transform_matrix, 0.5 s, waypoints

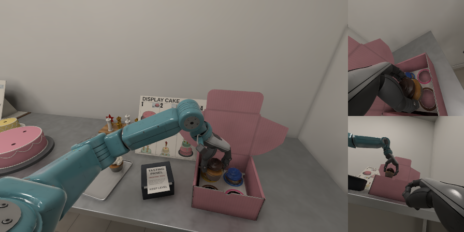R 384 -10 867, 42 75 -51, 69 10 71, 0, tips 33 78 95, 29 110 121, 5 40 64. L 522 202 1010, -6 2 -100, -85 52 6, 55, tips 16 -11 125, 21 -82 126, 4 -82 125. Base. Head 39 28. Camera 133 58 1407, 69 56 -46, 63 -77 0
right matrix: -0.588 0.693 0.418 0.384 0.654 0.102 0.749 -0.010 0.476 0.714 -0.513 0.867; gripper: 0.000; thumb: 0.033 0.078 0.095; index: 0.029 0.110 0.121; middle: 0.005 0.040 0.064
left matrix: -0.518 -0.853 -0.059 0.522 -0.855 0.518 0.021 0.202 0.013 0.062 -0.998 1.010; gripper: 0.055; thumb: 0.016 -0.011 0.125; index: 0.021 -0.082 0.126; middle: 0.004 -0.082 0.125
base: 0.000 0.000 0.000
head: 0.685 0.483

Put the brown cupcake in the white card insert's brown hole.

right matrix: -0.586 0.694 0.418 0.384 0.653 0.101 0.750 -0.010 0.479 0.713 -0.512 0.866; index: 0.030 0.111 0.121; middle: 0.006 0.040 0.065
left matrix: -0.518 -0.853 -0.060 0.522 -0.855 0.518 0.021 0.202 0.013 0.063 -0.998 0.931; gripper: 0.040; thumb: 0.016 -0.015 0.125; index: 0.020 -0.078 0.125
